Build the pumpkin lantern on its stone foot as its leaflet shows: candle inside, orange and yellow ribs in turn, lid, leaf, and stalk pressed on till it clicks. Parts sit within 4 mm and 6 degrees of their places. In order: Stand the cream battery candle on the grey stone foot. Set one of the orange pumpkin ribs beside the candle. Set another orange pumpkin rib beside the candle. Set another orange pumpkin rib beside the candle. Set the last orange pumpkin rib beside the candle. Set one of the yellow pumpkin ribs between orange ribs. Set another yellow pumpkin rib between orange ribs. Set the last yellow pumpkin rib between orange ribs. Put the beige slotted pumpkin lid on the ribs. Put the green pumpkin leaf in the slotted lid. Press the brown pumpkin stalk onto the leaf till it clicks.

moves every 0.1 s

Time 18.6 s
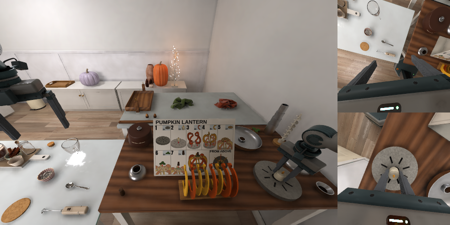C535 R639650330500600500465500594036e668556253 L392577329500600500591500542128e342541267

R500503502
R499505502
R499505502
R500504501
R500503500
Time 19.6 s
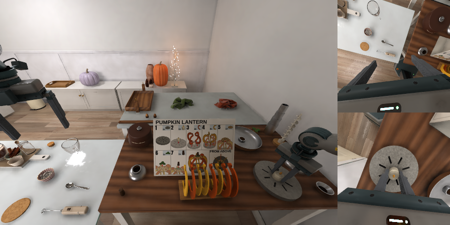C535 R639653331500600500465500594036e667557255 L392577329500600500591500542128e342541267

R500506499
R500506499
R499505499
R499503499
hold
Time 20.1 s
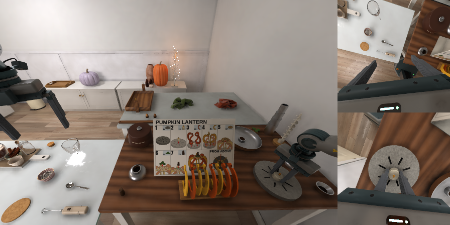C535 R639655331501600500465500594036e667558256 L392577329500600500591500542128e342541267

hold
R500499499
hold
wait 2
R500499499500500500518
hold
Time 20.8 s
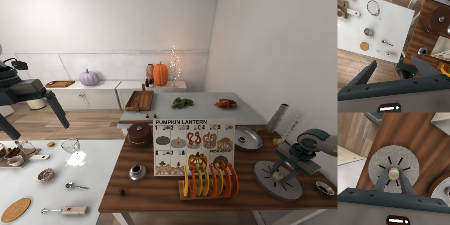C535 R639655331500600500465500594054e667558256 L392577329500600500591500542128e342541267

hold
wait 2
R499494499
R498486499
R494472499500502500500
R488460497500505500500
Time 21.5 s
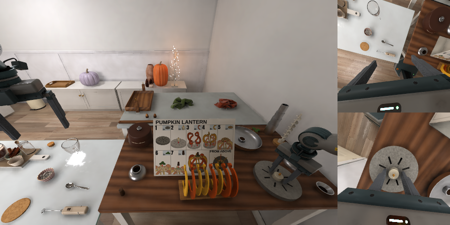C535 R638652330500600500465500594054e667557255 L392577329500600500591500542128e342541267

R479452496500516500500
R470450494500527500465
R461452492500541500500e498484505
R454456491500550500500
R448461490500555500500
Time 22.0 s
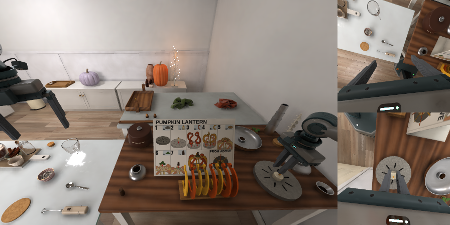C535 R629635329500600501496499600019e667552255 L392577329500600500591500542128e342541267

R445466489499556501500
R443470489499556501500
R443474489499556501500e489480529
R443477489500555501500e485478533
R443479489500555500500e483477536
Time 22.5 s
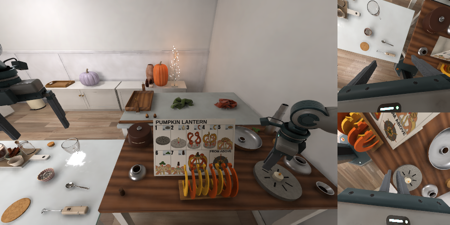C535 R604621325500600500572500570019e664545265 L392577329500600500591500542128e342541267

R440481488500554501500e479476539
R435481488500552501500e473472545
R433484487500544501500
R437490487500531501500
R448497489500517501500
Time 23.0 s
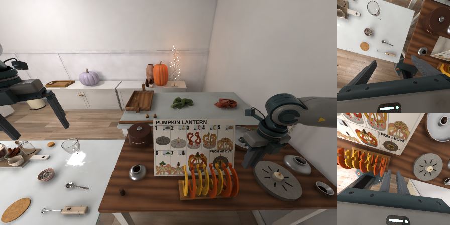C535 R579615320501600500599499511019e654534281 L392577329500600500591500542128e343541267

R464505492
R480508495
R491507497
hold
hold
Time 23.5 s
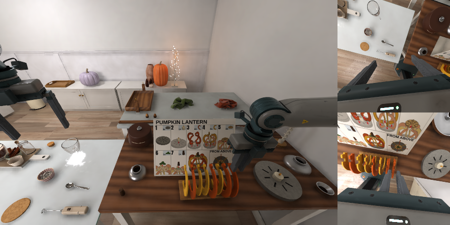C535 R570617318500600500600500505019e648533289 L392577329500600500591500542128e343541267

hold
R500505500
R500513501
R501522501e497508507
R501528501e496512509
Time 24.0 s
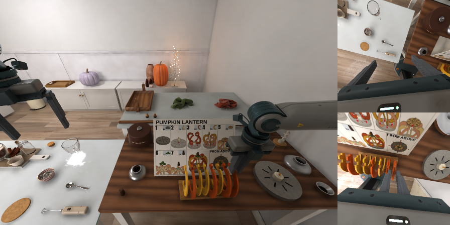C535 R570621319500600500600500505019e648535291 L392577329500600500591500542128e343541267

R501527500
R501522499
R501513499
hold
R500502499500501500500
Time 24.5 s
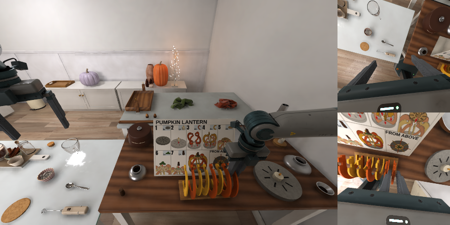C535 R570628319500600500600500505019e647539292 L392577329500600500591500542128e342541267

hold
hold
R501499499500500500481
hold
hold
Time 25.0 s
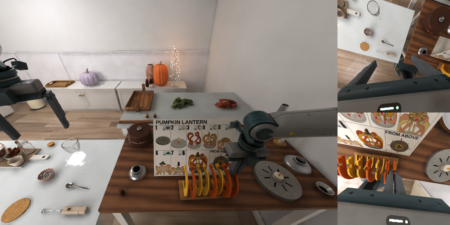C535 R570628319500600500600500505005e647539293 L392577329500600500591500542128e343541267

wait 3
R500494499
R501486499
R504472499
R508460498
R518448497
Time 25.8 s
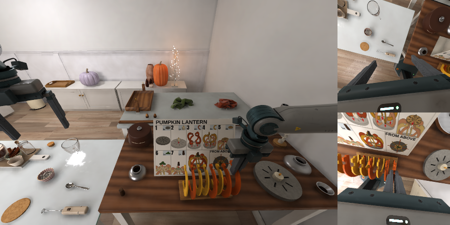C535 R570622319500600500600500505005e648536290 L392577329500600500591500542128e343541267

R528443496e516479464
R542443496500501500500
R553448495
R565458495
R573468494499501499500
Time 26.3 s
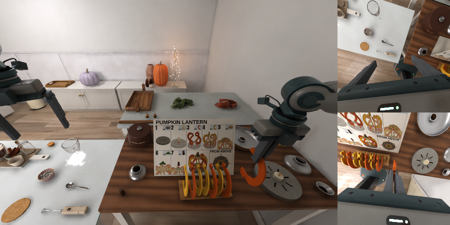C535 R586600318499600500600501504005e658532271 L392577329500600500591500542128e343541267

R579481494e527524442
R581494494e524529444
R582510493500501499500e520534446
R581523493500502499500
R576536494
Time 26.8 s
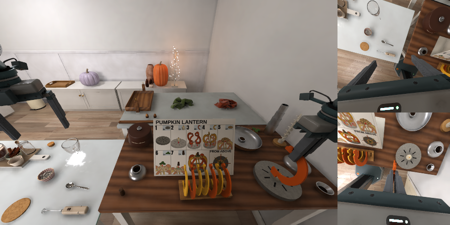C535 R617598316499600500600501503005e668544249 L392577329500600500591500542128e342541267

R569546494
R554552495
R539553496
R523544497
R511532498
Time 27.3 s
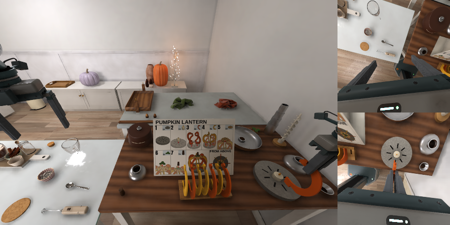C535 R638617315499600499600501501005e670555237 L392577329500600500591500542128e342541267

R504518499
R501508499
hold
hold
hold
R500500499
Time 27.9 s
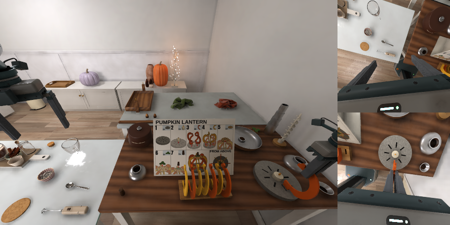C535 R639622315500600500600500502005e670557236 L392577329500600500591500542128e342541267

R499502499
R499504500
R499504500
R499504500
R500503499
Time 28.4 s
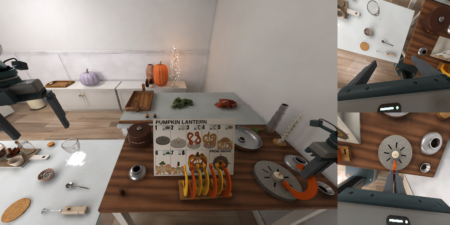C535 R639624315500600500600500501005e670557236 L392577329500600500591500542128e342541267

R500503499
R500503499
R500503499
R500504499
R500507499
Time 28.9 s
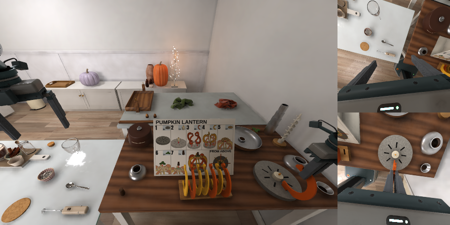C535 R639625315500600500600500501005e671557236 L392577329500600500591500542128e343541267

R500509499
R500508499
hold
hold
hold
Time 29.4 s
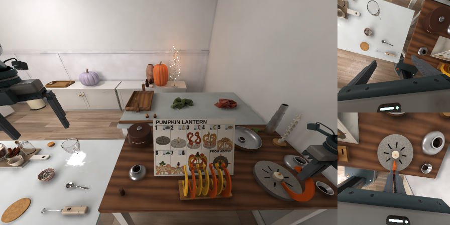C535 R639627315500600500600500502005e670557236 L392577329500600500591500542128e342541267

hold
R500501499500500500523
hold
R500500499
hold
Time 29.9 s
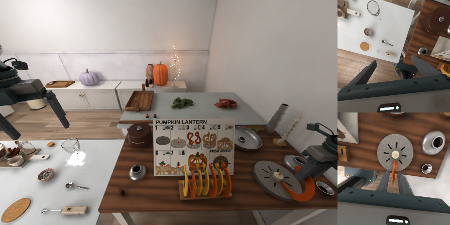C535 R639628315500600500600500502028e670557236 L392577329500600500591500542128e342541267

hold
R500492499
R499484499
R497469499
R492457499
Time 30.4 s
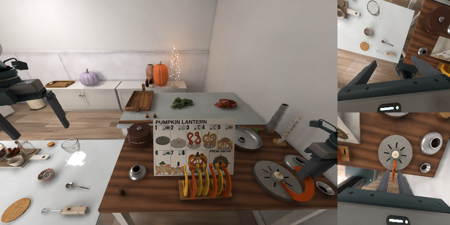C535 R639622315500600500600500501028e670557236 L392577329500600500591500542128e342541267

R483450500
R473451500500500500491e497480517
R461458501
R450465501500499500500
R437474502
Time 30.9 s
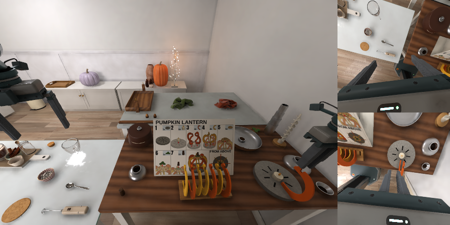C535 R626605316500600500600500502019e669550242 L392577329500600500591500542128e342541267

R425482502e487466547
R415489503499499500500
R409494503499498501500
R406500503e467460572
R406505503500498501500e461463575
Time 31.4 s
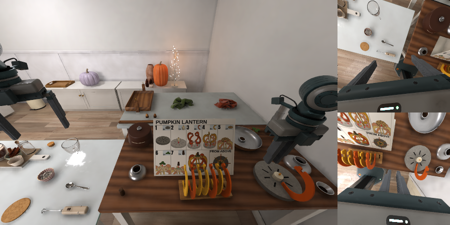C535 R592602317501600500600499504019e662536265 L392577329500600500591500542128e342541267

R413512502e457469573
R423518502e456479568
R438527501500499502500e460492558
R453533501e468502547
R470533500
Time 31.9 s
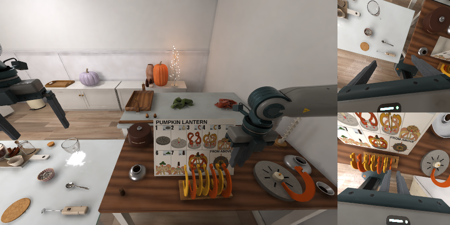C535 R565611318501600500600499505019e645527291 L392577329500600500591500542128e343541267

R484529499
R493519499
hold
hold
hold
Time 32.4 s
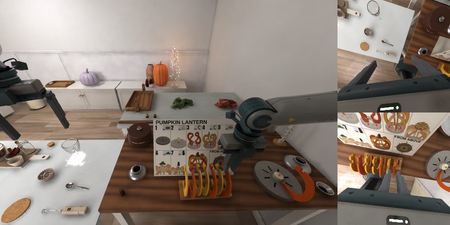C535 R562617318500600500600500505019e642530296 L392577329500600500591500542128e343541267

hold
R502506499
R503513500
R503522499
R502527499
R501527499
